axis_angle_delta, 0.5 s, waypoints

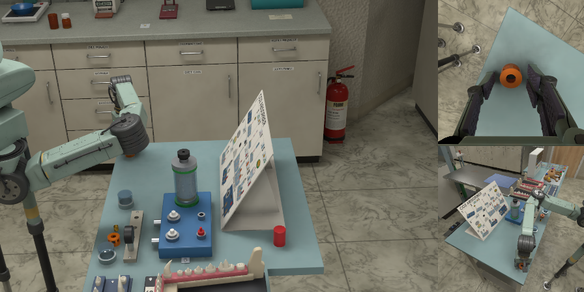R 245 509 33, 0 0 -100, 53 85 0, 52. Base. Camera 1444 -910 1090, -43 75 -50, 87 49 -3

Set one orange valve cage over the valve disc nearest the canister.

position: 0.0 0.0 -0.5; rotation: 0.97 -0.01 -0.24 0.1; gripper: 3.0
